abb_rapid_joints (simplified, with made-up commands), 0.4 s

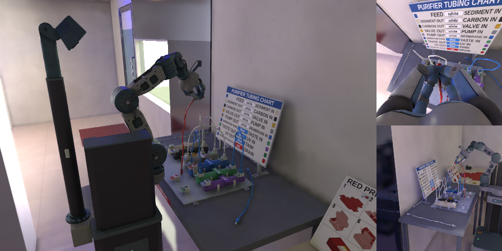R joints 98 -10 -29 97 -42 62 173, 180 -470 437, 34 -64 -69, -69 33 -64, 4, tips 0 -9 159, 10 0 160, 0 14 158, -13 0 158. Torso joints 572. Base. Camera -1043 124 728, 87 -38 -32, -40 -91 -2
MoveAbsJ [97.7,-9.8,-28.8,97.3,-41.9,61.9,172.5], v10, fine, tool0;
g_MoveTo 3.8;
Set_thumb [0.0,-9.2,159.1];
Set_index [9.8,0.0,160.1];
Set_middle [0.0,13.6,158.1];
Set_ring [-13.4,0.0,158.2];
Set_torso [571.9];
Set_base [0.0,0.0,0.0];

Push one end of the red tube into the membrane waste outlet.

MoveAbsJ [97.3,-9.5,-28.9,97.3,-41.6,62.0,172.4], v200, fine, tool0;
g_MoveTo 0.0;
Set_thumb [0.0,0.3,154.0];
Set_index [-4.1,0.0,152.6];
Set_middle [0.0,4.1,152.8];
Set_ring [-4.1,0.0,152.8];
Set_base [-62.0,-0.1,0.1];
